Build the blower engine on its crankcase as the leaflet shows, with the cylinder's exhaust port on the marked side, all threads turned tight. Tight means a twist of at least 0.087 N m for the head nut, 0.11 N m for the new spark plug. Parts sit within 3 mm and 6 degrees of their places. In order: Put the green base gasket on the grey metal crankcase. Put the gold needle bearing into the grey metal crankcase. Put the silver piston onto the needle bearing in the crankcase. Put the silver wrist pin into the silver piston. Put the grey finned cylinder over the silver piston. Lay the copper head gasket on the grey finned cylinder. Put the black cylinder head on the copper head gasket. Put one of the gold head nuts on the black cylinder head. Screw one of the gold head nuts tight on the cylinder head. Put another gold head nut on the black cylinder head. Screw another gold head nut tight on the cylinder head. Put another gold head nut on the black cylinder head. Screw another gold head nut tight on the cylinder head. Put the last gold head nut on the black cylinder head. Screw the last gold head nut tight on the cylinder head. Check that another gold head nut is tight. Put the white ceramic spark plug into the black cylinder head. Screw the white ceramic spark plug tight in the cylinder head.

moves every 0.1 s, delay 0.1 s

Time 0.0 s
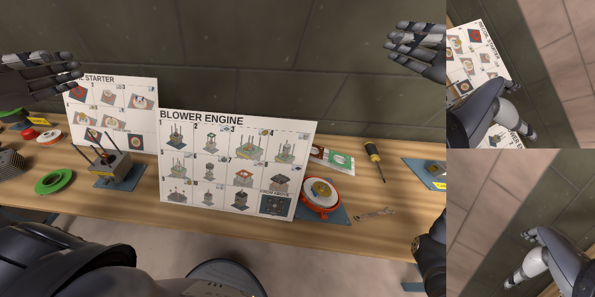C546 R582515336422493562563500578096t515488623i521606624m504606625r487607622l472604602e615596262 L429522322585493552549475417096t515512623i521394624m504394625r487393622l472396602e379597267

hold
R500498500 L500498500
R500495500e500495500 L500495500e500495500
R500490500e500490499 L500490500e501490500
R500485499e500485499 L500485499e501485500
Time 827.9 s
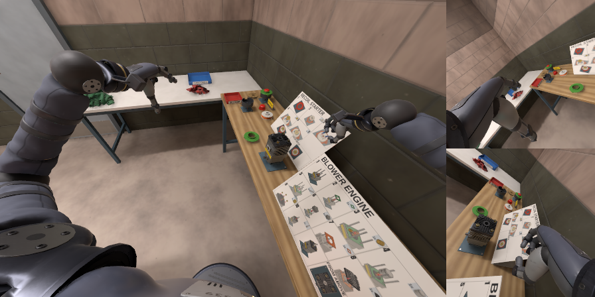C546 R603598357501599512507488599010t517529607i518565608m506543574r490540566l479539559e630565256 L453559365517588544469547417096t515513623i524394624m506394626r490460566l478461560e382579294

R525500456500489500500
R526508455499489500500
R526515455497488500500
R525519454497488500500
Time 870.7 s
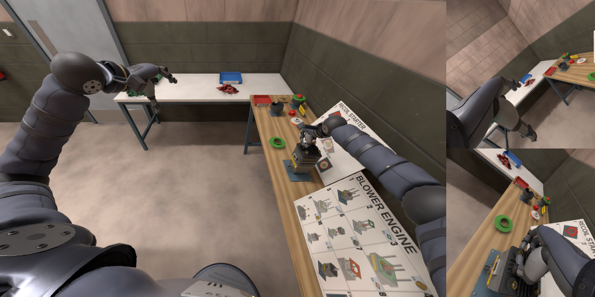C546 R599633383500600500514500599005t517532606i519560608m506545569r490542562l479541556e609577280 L453559365517588544469547417096t515513623i524394624m506394626r490460566l478461560e382579294

Rt491502500i508497500
Rt495503500i503495499
Rt501505499i499494498
Rt505507499i496492498
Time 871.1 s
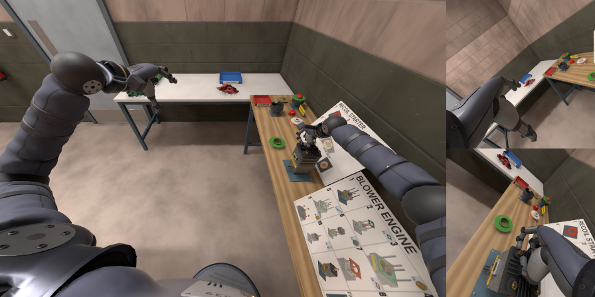C546 R599633383500600500514500599001t508535606i527556608m506545569r490542562l479541556e609577280 L453559365517588544469547417096t515513623i524394624m506394626r490460566l478461560e382579294

Rt506506499i496493498
hold
Rt505504498
Rt505504498i496495497
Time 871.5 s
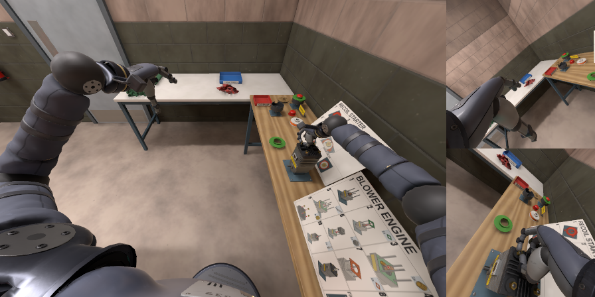C546 R599633383500600500514500599000t511537607i525553609m506545569r490542562l479541556e609577280 L453559365517588544469547417096t515513623i524394624m506394626r490460566l478461560e382579294

Rt506504497i496495496
Rt507504497i496495496
Ri497495496
Rt506505497
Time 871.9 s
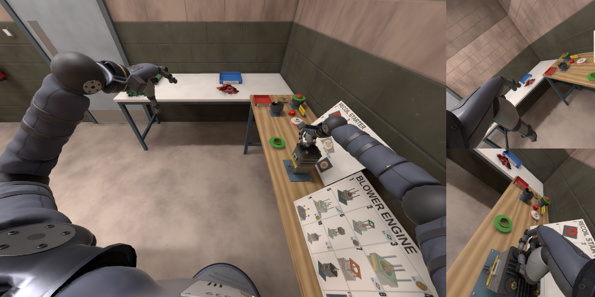C546 R599633383500600500514500599000t515535607i521555609m506545569r490542562l479541556e609577280 L453560365517588544469547417096t515513623i524394624m506394626r490460566l478461560e382579293

hold
Rt502500500i499500500
Rt501499500i499502500
Rt501498499i499505499
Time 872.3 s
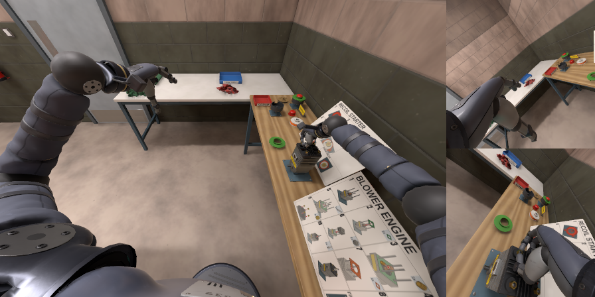C546 R599633383500600500514500599001t518534607i519556609m506545569r490542562l479541556e609577280 L453559365517588544469547417096t515513623i524394624m506394626r490460566l478461560e382579294

Rt500498499i501504499
Rt496499500i504502500
Rt492500500i507499500
Rt490502500i508496500
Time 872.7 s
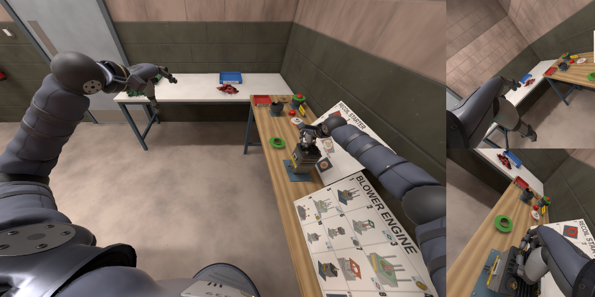C546 R599633383500600500514500599005t516532606i521560608m506545569r490542562l479541556e609577280 L453560365517588544469547417096t515513623i524394624m506394626r490460566l478461560e382579293

Rt493503500i505496500
R500500500t499504500i501494499
Rt504507499i497493498
Rt505508498i495492497
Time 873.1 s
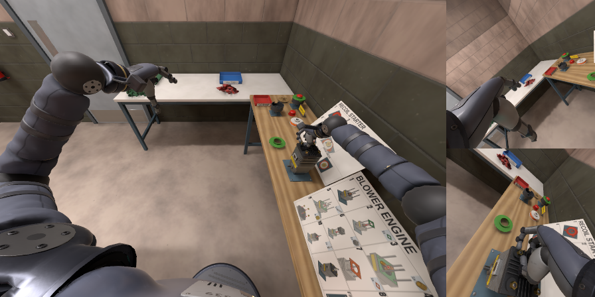C546 R599633383500600500514500599000t509536606i527554608m506545569r490542562l479541556e609577280 L453559365517588544469547417096t515513623i524394624m506394626r490460566l478461560e382579294

Rt505505499i496495498
hold
Rt506504498
Ri497495496
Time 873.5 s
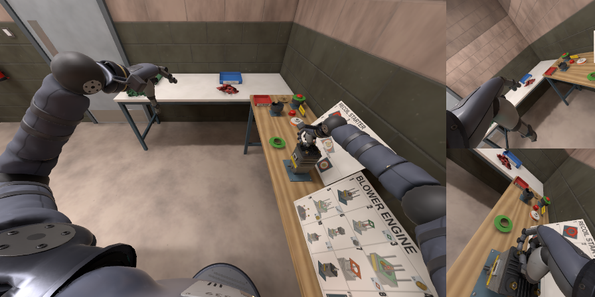C546 R599633383500600500514500599000t511537607i524554609m506545569r490542562l479541556e609577280 L453559365517588544469547417096t515513623i524394624m506394626r490460566l478461560e382579294

Rt506504497i496495496
Rt506505497
Rt506505497
Ri499494497
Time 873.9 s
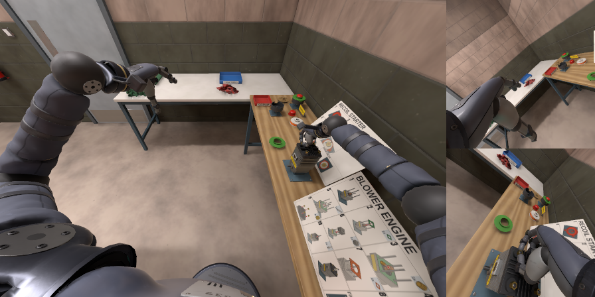C546 R599633383500600500514500599000t515535607i520555609m506545569r490542562l479541556e609577280 L453560365517588544469547417096t515513623i524394624m506394626r490460566l478461560e382579293

Rt504506497
Rt502499499i499501499
Rt501498499i499504499
Rt500498499i499505499
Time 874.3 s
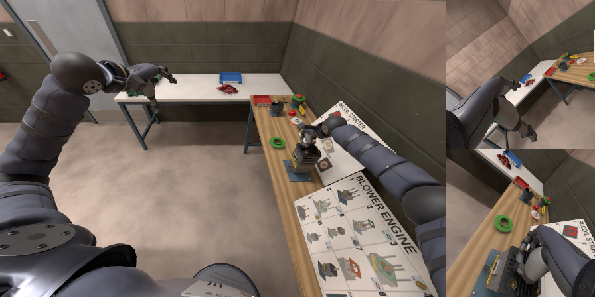C546 R599633383500600500514500599002t518534607i519556608m506545569r490542562l479541556e609577280 L453559365517588544469547417096t515513623i524394624m506394626r490460566l478461560e382579294

Rt497499500i502503500
Rt493500500i506500500
Rt491501500i509497500
Rt492502500
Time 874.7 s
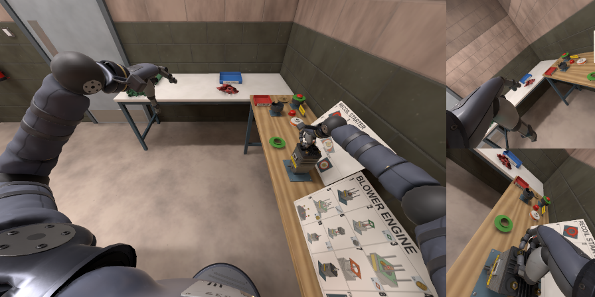C546 R599633383500600500514500599005t514533606i522559608m506545569r490542562l479541556e609578280 L453559365517588544469547417096t515513623i524394624m506394626r490460566l478461560e382579294

Rt497503500i503495500
Rt502506499i498494499
Rt505508499i495492498
Rt506506499
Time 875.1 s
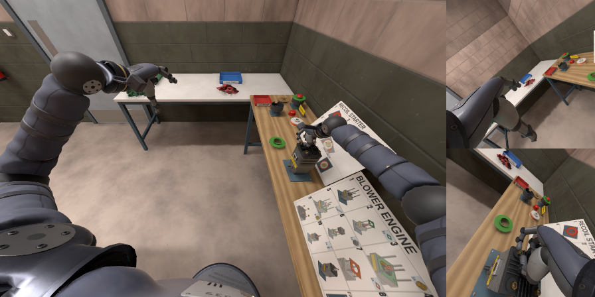C546 R599633383500600500514500599000t510537606i526554608m506545569r490542562l479541556e609577280 L453559365517588544469547417096t515513623i524394624m506394626r490460566l478461560e382579294

Rt505504499
hold
Rt505504497i497495496
Rt505504497
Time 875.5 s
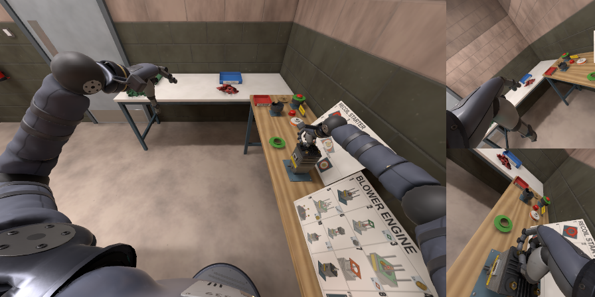C546 R599633383500600500514500599000t512536607i524554609m506545569r490542562l479541556e609577280 L453559365517588544469547417096t515513623i524394624m506394626r490460566l478461560e382579294

Rt506504497i496495496
Rt506505497
hold
Rt504506497
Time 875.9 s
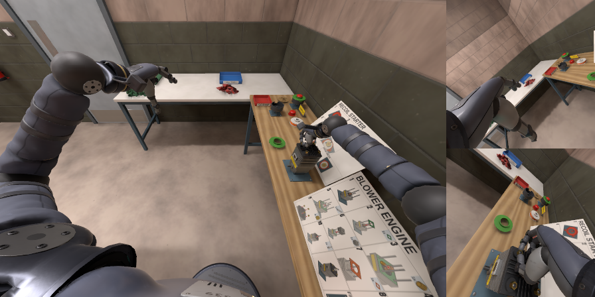C546 R599633383500600500514500599000t516535607i520555609m506545569r490542562l479541556e609577280 L453560365517588544469547417096t515513623i524394624m506394626r490460566l478461560e382579293

Rt502500500i499500500
Rt502499499i499503499
Rt502498499i499505499
Rt499498499i501504499
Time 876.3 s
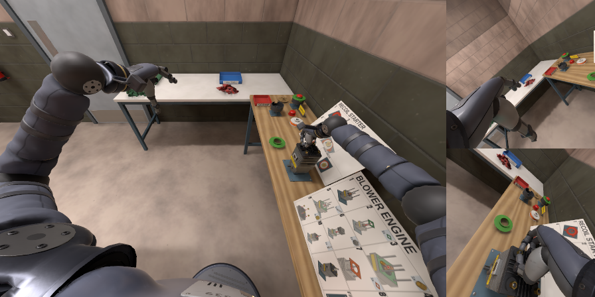C546 R599633383500600500514500599003t518534606i519557608m506545569r490542562l479541556e609577280 L453559365517588544469547417096t515513623i524394624m506394626r490460566l478461560e382579294

Rt495499500i505501500
Rt491501500i508498500
Rt490502500i507496500
Rt494503500i504496500
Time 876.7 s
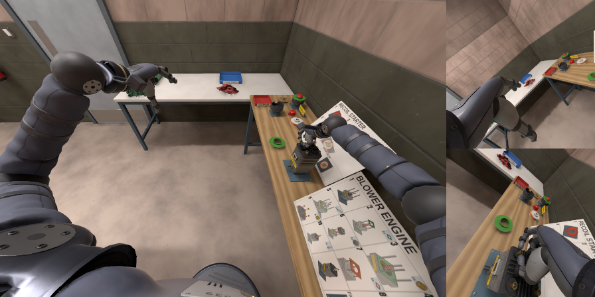C546 R599633383500600500514500599004t512533606i525559608m506545569r490542562l479541556e609578280 L453559365517588544469547417096t515513623i524394624m506394626r490460566l478461560e382579293

Rt500505500i500494499
Rt504507499i496493498
Rt505507498i495493497
Rt505504499i496495498
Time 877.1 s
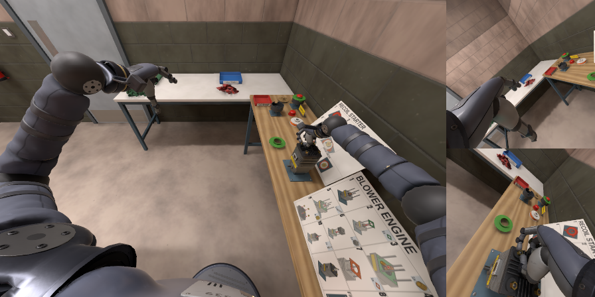C546 R599633383500600500514500599000t510537606i526553608m506545569r490542562l479541556e609577280 L453559365517588544469547417096t515513623i524394624m506394626r490460566l478461560e382579293

hold
Rt506504498i497495497
hold
Rt506504497i497495496
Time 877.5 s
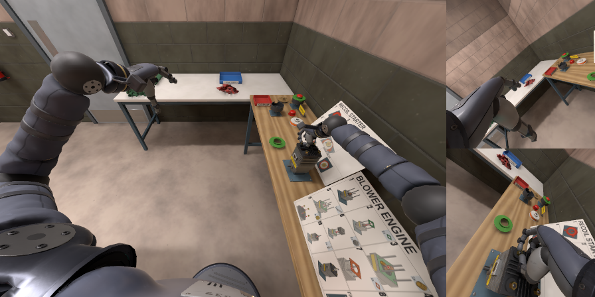C546 R599633383500600500514500599000t512536607i523555609m506545569r490542562l479541556e609577280 L453559365517588544469547417096t515513623i524394624m506394626r490460566l478461560e382579294

Rt506505497i497495497
Rt506505497
Rt505506497
hold
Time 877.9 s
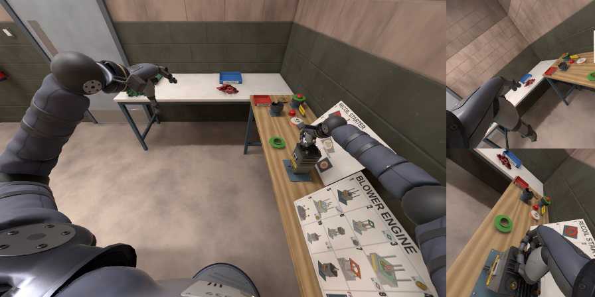C546 R599633383500600500514500599000t517535607i520555609m506545569r490542562l479541556e609577280 L453559365517588544469547417096t515513623i524394624m506394626r490460566l478461560e382579294

Rt502499499i499502499
Rt502498499i499505499
Rt500497499
Rt497499500i503502500
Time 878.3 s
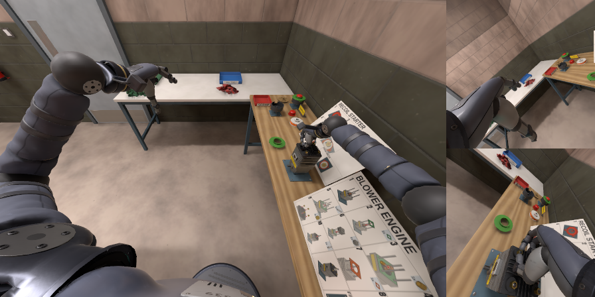C546 R599633383500600500514500599004t519533606i519558608m506545569r490542562l479541556e609578280 L453559365517588544469547417096t515513623i524394624m506394626r490460566l478461560e382579294

Rt492500500i507499500
Rt490502500i509497500
Rt492503500i506496500
Rt497504500i501495500
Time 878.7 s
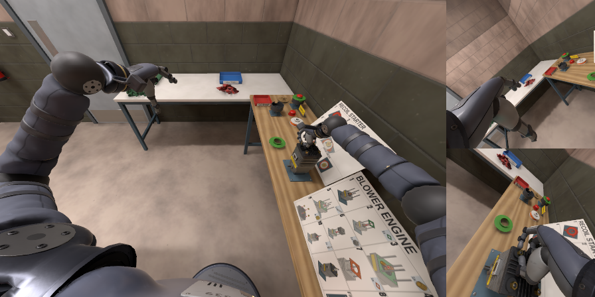C546 R599633383500600500514500599003t510533606i526558608m506545569r490542562l479541556e609578280 L453559365517588544469547417096t515513623i524394624m506394626r490460566l478461560e382579293

Rt503506499i497493498
Rt506507498i495492497
Rt506505499i496494498
hold
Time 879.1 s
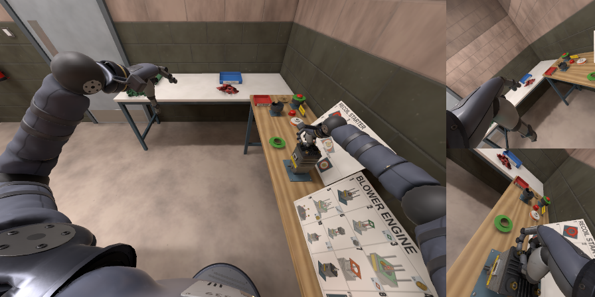C546 R599633383500600500514500599000t510537606i526553608m506545569r490542562l479541556e609577280 L453560365517588544469547417096t515513623i524394624m506394626r490460566l478461560e382579293

Rt505504498
Rt505504497i496495496
Rt506504497
Rt506505497i496495496
